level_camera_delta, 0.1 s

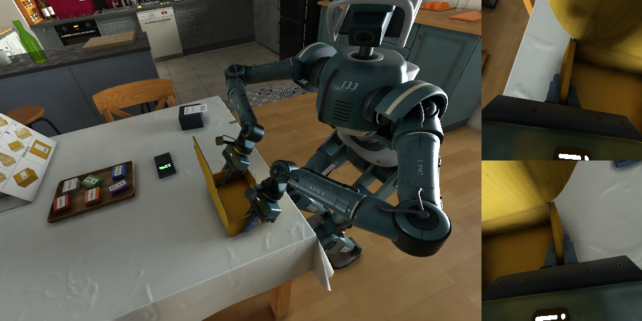R -124 603 595, -59 77 -25, -39 0 92, 9. L -41 611 402, -56 79 -25, -40 0 92, 9. Base. Camera 1392, -6 66 75, 100 9 0

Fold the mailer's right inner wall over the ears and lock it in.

R499509500501500499499 L499503501499501502499 B500500500
